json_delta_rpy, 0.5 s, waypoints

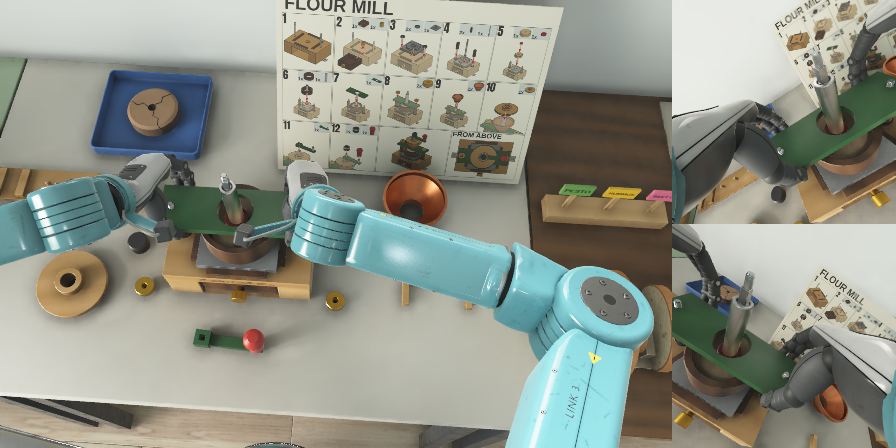R 481 -51 157, 0 20 -98, 100 2 0, 62, tips 14 7 125, 23 84 126, 6 84 125. L 478 110 158, 1 -22 -98, -100 -2 0, 62, tips 15 -8 125, 24 -85 125, 6 -85 125. Base. Camera 119 -123 918, 42 1 -91, 6 -100 2

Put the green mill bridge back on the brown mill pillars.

{"right": {"position": {"x": -0.8, "y": 0.0, "z": -5.8}, "grip": 0.49, "thumb": {"thumb_x": 1.8, "thumb_y": 29.9, "thumb_z": -4.0}, "index": {"index_x": -0.9, "index_y": -14.5, "index_z": -1.2}, "middle": {"middle_x": -0.3, "middle_y": -14.9, "middle_z": -3.2}}, "left": {"position": {"x": 0.1, "y": 0.1, "z": -6.2}, "rotation": {"roll": 0.0, "pitch": 0.0, "yaw": 0.1}, "grip": 0.49, "thumb": {"thumb_x": 3.7, "thumb_y": -31.1, "thumb_z": -5.0}, "index": {"index_x": -1.2, "index_y": 16.4, "index_z": -1.8}, "middle": {"middle_x": -0.5, "middle_y": 14.3, "middle_z": -3.1}}, "base": {"forward": -0.1, "left": 0.0, "turn_left": 0.0}}
